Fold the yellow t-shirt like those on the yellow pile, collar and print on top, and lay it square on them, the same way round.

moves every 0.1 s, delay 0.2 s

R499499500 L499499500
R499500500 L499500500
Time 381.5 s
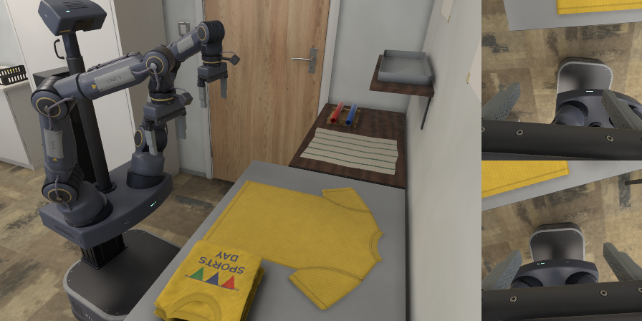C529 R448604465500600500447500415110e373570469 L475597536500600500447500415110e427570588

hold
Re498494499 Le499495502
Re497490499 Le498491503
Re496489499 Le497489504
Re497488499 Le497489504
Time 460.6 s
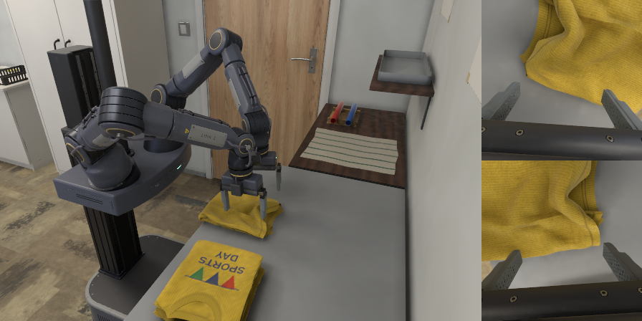C529 R501654452507600496590492457109e435561421 L515654485508600499402508517110e485548544

hold
hold
R491498504499500498500 L491498504499501498500
R483496508498500496496 L482496508499501497496
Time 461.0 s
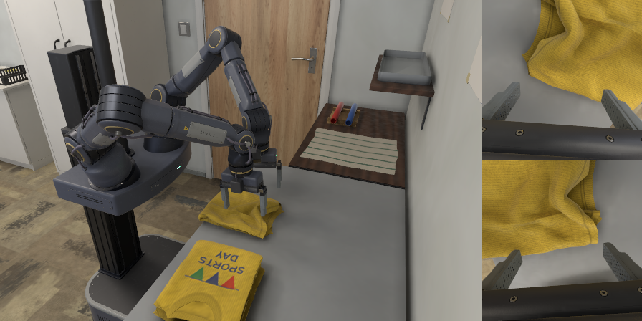C529 R502653452507600496590492457109e435561421 L515653485508600499402508517110e485548544

R476494512498499495500 L475494511499501495500
R472494514498499495492 L472494512498502494492
R469494515497500494500 L468494513498503493500
R466494517496500492488e480479508 L466495515498503492495
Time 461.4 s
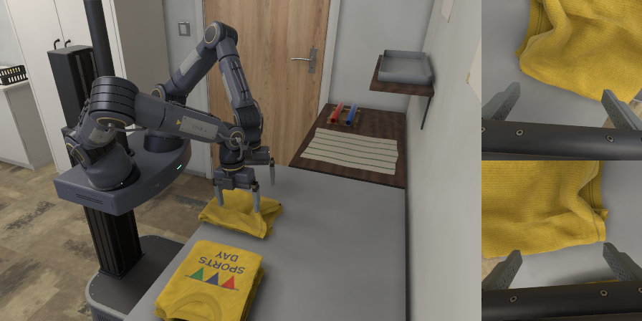C529 R494651456513599494590486458109e428554422 L507651488514599497403514519109e478541546

R465495518496499491500 L464496515497503491500
R466497517496499491491 L465496514497503491495
R468499516496500491500 L467498513497503490500
R470501515496500490495 L470501513497503489495
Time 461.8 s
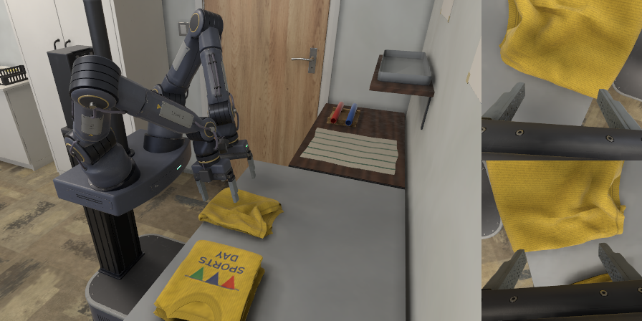C529 R478649463527596488587471461092e420544427 L491649495527596492407528523092e464532548

R474504513495500490500 L474504511497503489500e464491484
R479506510495500490495 L479506509497503489495e465496480
R484508509495499490500 L483508507496503489500e466501474
R489510506495500490496 L487510505496503489496e473505472
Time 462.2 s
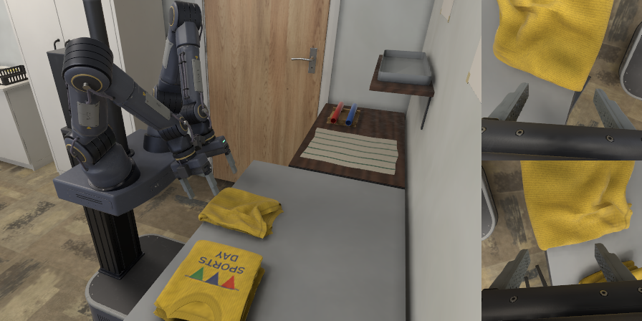C529 R468650468539590483583457463082e420540432 L481650499540591486413543525083e448528541

R494512504495500490500 L493512503497503489500e486511470
R498513503496499490496 L498513501497503490496e498515470
R500513502496499491500 L500514499496503491500
R503513500497500492500 L502514498496503492497
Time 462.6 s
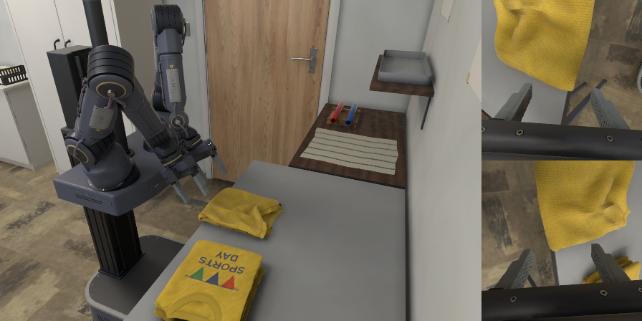C529 R464655470552582477575443467074e435549434 L476655500554582480423557528075e441532528

R505513499497500493500 L504513497497503493500
R506512499497500494496 L505512497498502494500
R506510498497500495500 L505510498498501495500
R504508498498500496500 L505508499499501496500
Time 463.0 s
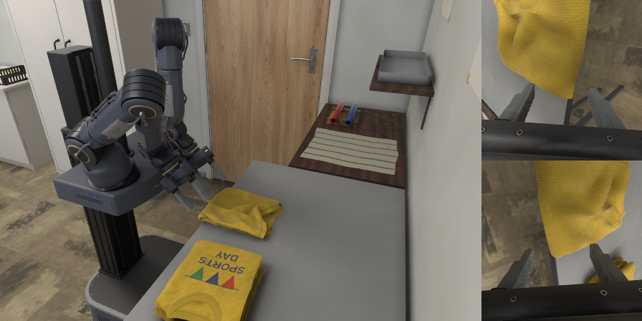C529 R466662470562574473568432471070e448561436 L478662499562574474432568528071e445541516

R502504499 L503504499499501497500
hold
hold
hold
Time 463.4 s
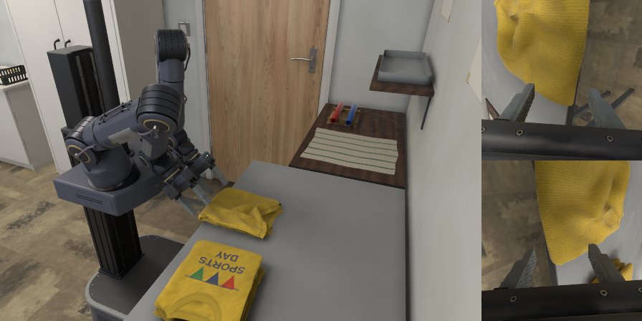C529 R467664469565571472565430472070e451566437 L480664498565571472435571528071e446545512

R502503499 L502502500
R505506498 L505506499
R507508497 L507508497
R507508498500499499496 L508508497500500500495e505508494
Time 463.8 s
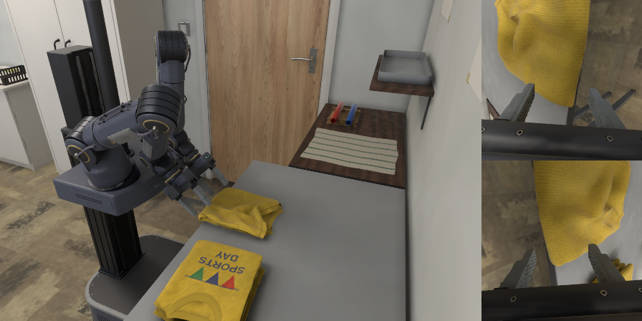C529 R469666469565571472565430472070e451567436 L481666498565571472435571528071e447546511

R506507498 L507507498
R505505498500500500500 L504505498
L502503500
hold
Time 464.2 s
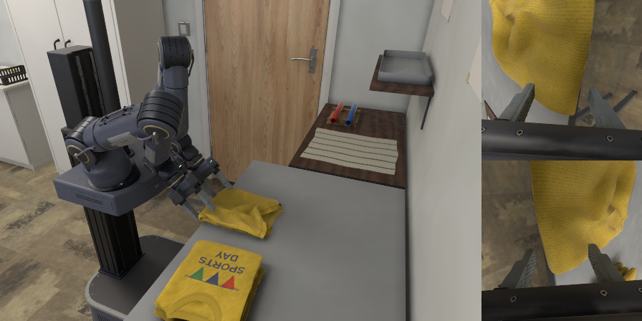C529 R471669467565571473565429472066e452570435 L484669497565571472435571528068e450549509

hold
R500500501499500500490 L500499500500500500490
hold
R500499501500500500500
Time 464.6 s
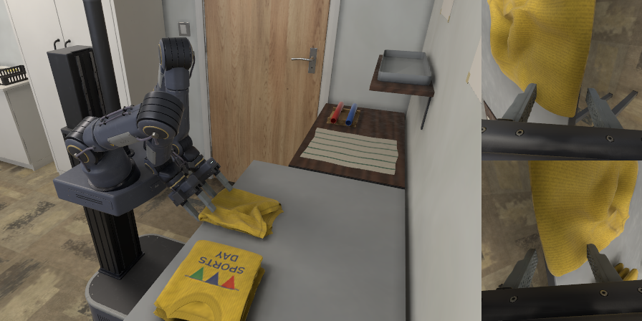C529 R472669467565571472565429473056e452570435 L484669497565571472435571528057e450550509

R499499500 L499499501
R499499500500500500490 L499499501500500500490
hold
hold
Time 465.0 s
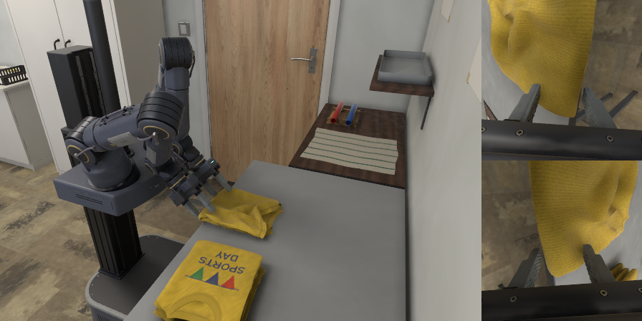C529 R472669467565571472565429472046e452570435 L484669497565571472435571528047e450549509

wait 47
R499500501500500500490 L499500501500500500490
hold
hold
hold
hold
hold
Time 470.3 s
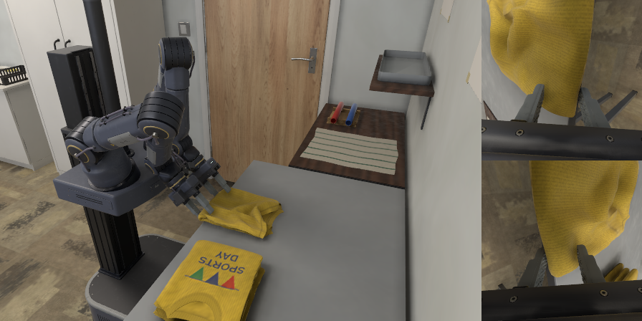C529 R471669467565571472565430472036e452570435 L484669497565571472435571528037e450549509

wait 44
R500499501500500500490 L500499501500500500490
hold
hold
R499499500500500500493 L499500500500500500492
R499499500500500500490 L499500500500500500490
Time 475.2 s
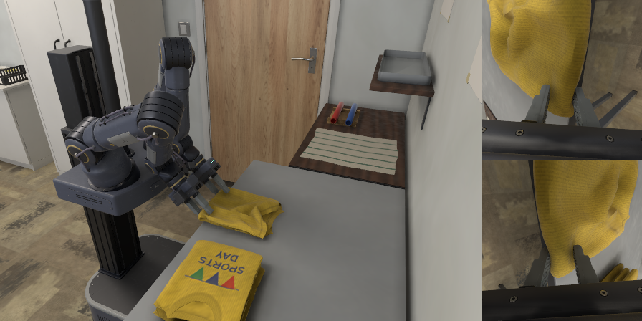C529 R472669467565571472565430472023e452569435 L484669497565571472435570528023e450549509

L499499501500500500503
R500500501500500499510 L500499501
hold
hold
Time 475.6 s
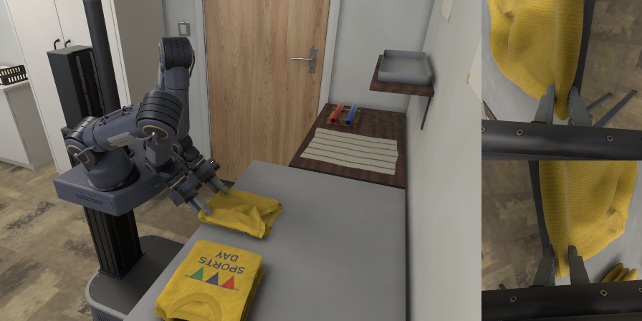C529 R472669467565571473565429472016e452570435 L484669497565571473435570528024e450549509

hold
hold
hold
hold
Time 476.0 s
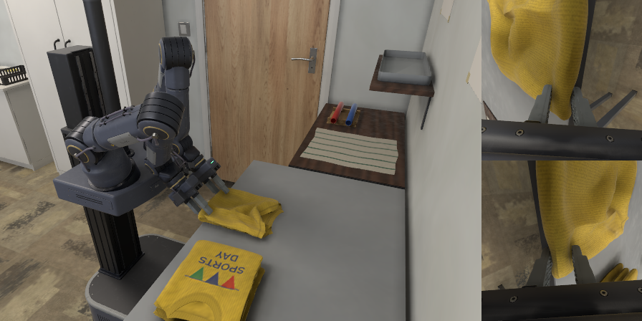C529 R472669467565571473565429472026e452570434 L484669497565571473435570528026e450549509

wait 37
R499499501500500500490 L499500501499500500490
hold
hold
hold
hold
R500500501499500500497
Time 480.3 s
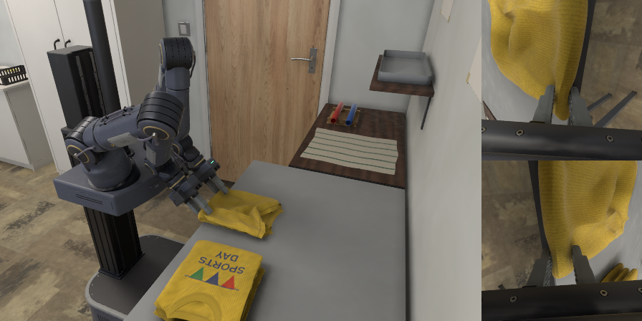C529 R471669467565571473565429472016e452570435 L484669497565571472435571527016e450550509

hold
hold
R499499500
R499499500500500500493 L500499500500500500492
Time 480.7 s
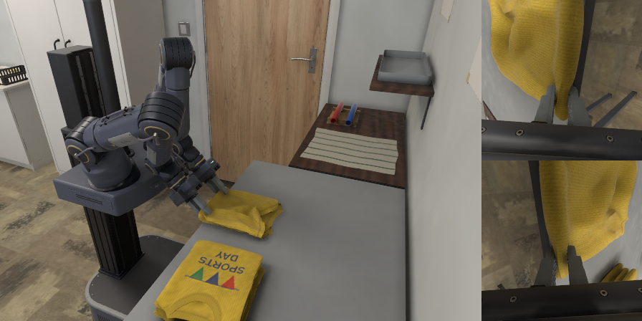C529 R472669468565570472565429473014e453570435 L484669497565571472435571528016e450550509

R499499501500500500493 L500499500500500500492
R499500501 L500499501500500499492
L499499501500500499492
L499500501
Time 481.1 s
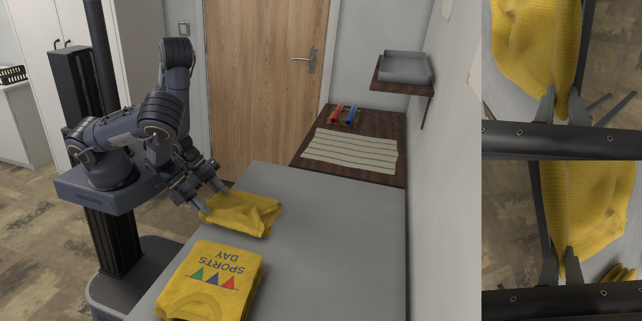C529 R472669467565570472565429473008e452570435 L484669496565571472435571528009e450550509

hold
hold
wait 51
R501497500501500501500 L501497500501500501500
R503494500501500502500 L502494499501500502500
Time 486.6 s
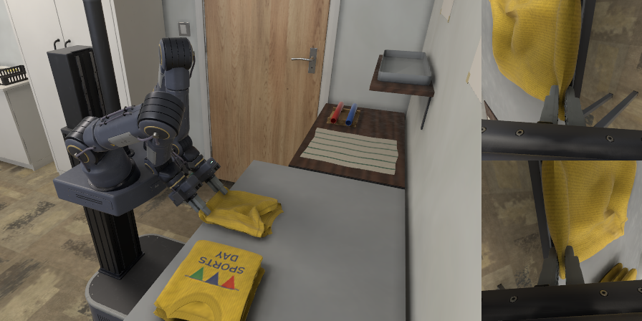C529 R472669467565570472565429473008e452570435 L484669497565570472435571528008e450550509

R504491499501500503500 L504491499501500503500
R506489498502500504500 L506489498502500504500
R508486496502501505500 L508486497502500505500
R509484496502500506500 L509483497503500506500
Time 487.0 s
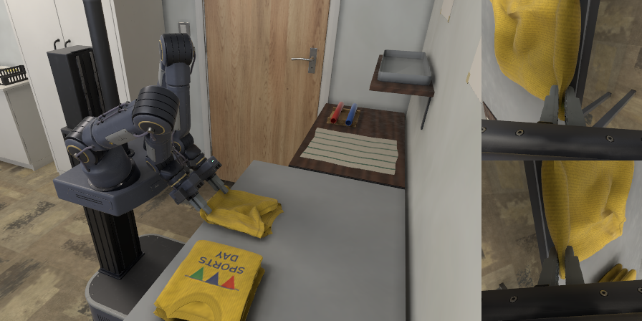C529 R473666467563573473568432472008e446562433 L486666496563573473433568529007e450544515

R510481496503500507500 L511481497503500507500e488478524
R510479496503500508500 L511480496503500507500e481481519
R509482496503500506500 L508482496503500506500e480486512
R507486498503500504500 L506486497502499505500e478492504
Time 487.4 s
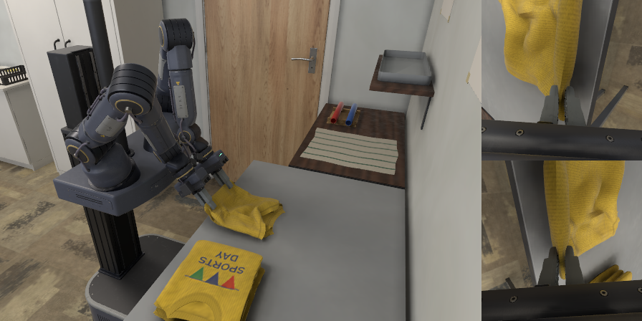C529 R478658465554581476575441469008e433548433 L491658494554581477426559532007e446535524

R506488498502500504500 L506490498502499505500e470498494
R506488498501500504500 L505493500503500505500e449510477
R507486497502500505500 L507487497502501504500e428525463
R509482495503500507500 L510479493501501505500e432532464
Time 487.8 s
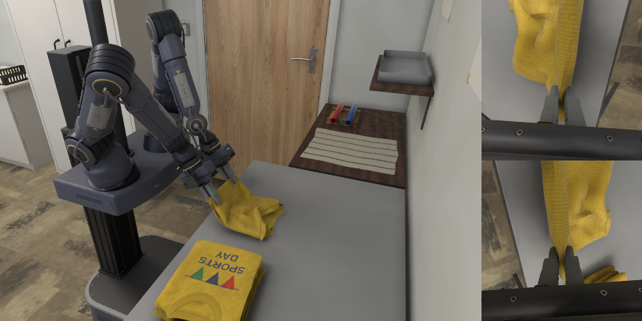C529 R481653464549584479578446467008e426542434 L493654493549585480422553533007e432535522

R512478495503500508500 L512475494503500507500e461526476
R515475495504500509500 L515474495504499509500e488515486
R516473494504500510500 L516472496505499511500
R515471494505500511500 L516471495505500511500
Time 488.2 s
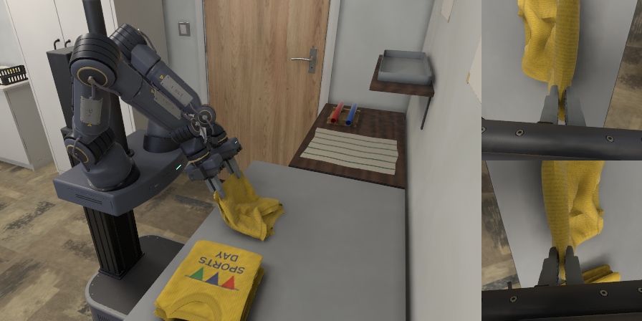C529 R486644461539591483583458464008e419538435 L499644490539591483417542536007e413545510

R515470494505500511500 L516470494505500511500
R515472494505500511500 L516472494505500511500
R515473495505500511500 L516472495504500510500
R515473495504500510500 L515473495504500510500
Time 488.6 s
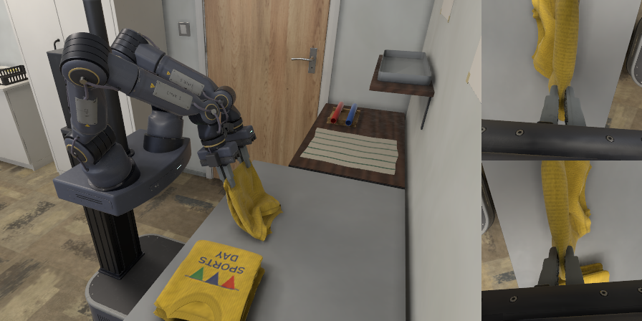C529 R493633458526596489588472462007e417539432 L505633487525596489412528538007e421546508

R513474496504499509500e515511496 L513474495504500509500
R513475496503499507500 L513476496503500507500
R512478495502500505500 L511478496502500505500
R511480496 L510480496501500503500
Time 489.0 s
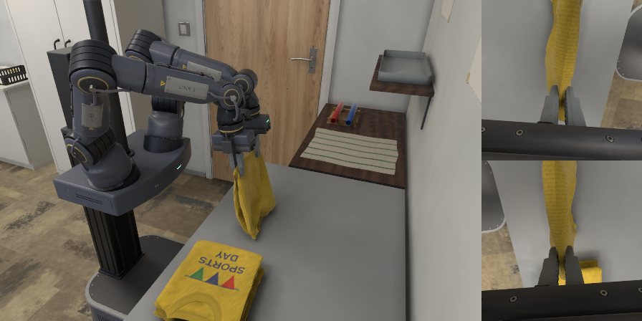C529 R500620455510599496592489461007e423543431 L512620484511599496409512539007e432546508

R509482496 L509482496
R507485497 L508485497
R506487498 L507487498
R505490499 L505490498
